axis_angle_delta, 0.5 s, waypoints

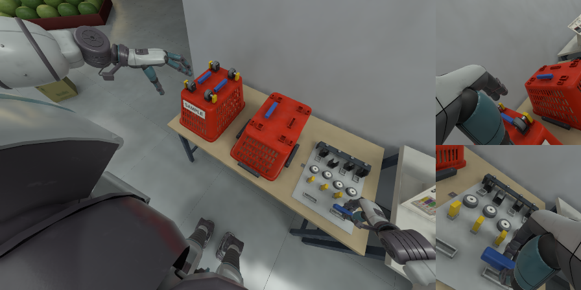R 434 -468 77, 1 1 -100, 99 -13 1, 14, tips 21 39 153, 29 73 154, 6 74 155. L 481 430 418, 31 -29 -91, -68 60 -43, 119, tips 21 14 152, 30 -130 154, 6 -130 154. Base. Camera 106 31 810, 43 23 -87, 47 -88 0

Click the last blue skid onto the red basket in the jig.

right position: 6.8 11.2 15.0; rotation: 0.02 0.00 1.00 32.9; gripper: 0.0; thumb: 0.3 3.1 -1.2; index: 0.0 -2.2 -0.9; middle: 0.1 -1.2 -0.5
left position: 0.0 0.0 -0.1; rotation: 0.25 0.97 0.04 0.1; index: 0.0 0.0 0.0; middle: 0.0 0.0 0.0
base: 0.0 0.0 0.0
